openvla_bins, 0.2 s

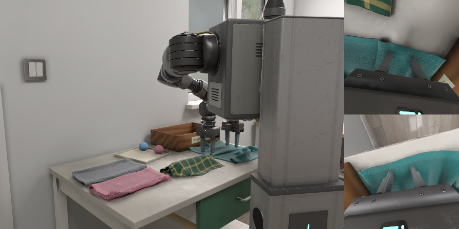R 319 159 1539, 0 99 15, 69 11 -72, 47. L 174 178 1410, 0 99 15, -69 -11 72, 47. Base. Camera 410, 0 -99 -15

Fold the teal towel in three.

128 130 128 128 128 128 109 128 129 128 128 128 128 109 128 128 128
